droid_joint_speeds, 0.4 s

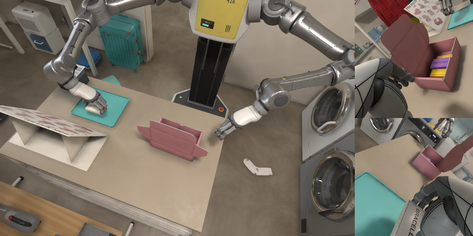R joints 51 66 -52 71 119 -75 -86, 642 -439 89, 5 1 -100, -2 100 1, 75, tips 11 5 134, 25 95 136, 7 96 135, -11 96 132. L joints 53 75 -70 127 52 -34 31, 580 202 153, 9 -10 -99, -67 73 -14, 104, tips 9 10 133, 25 -112 135, 6 -113 135, -11 -113 132. Torso joints 765. Base. Camera 1080 91 896, -53 -14 -84, -32 94 5

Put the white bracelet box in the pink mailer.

[0.05, 0.03, -0.13, 0.64, -0.13, 0.40, 0.59, 0.42, 0.000, 0.000, 0.000, 0.000, 0.000, 0.000, 0.000, 0.000, 0.000, 0.000, 0.000, 0.000, 0.00, 0.00, 0.00, 0.00, 0.00, 0.00, 0.00, 0.00, 0.000, 0.000, 0.000, 0.000, 0.000, 0.000, 0.000, 0.000, 0.000, 0.000, 0.000, 0.000, -0.001, 0.000, 0.000, 0.000]
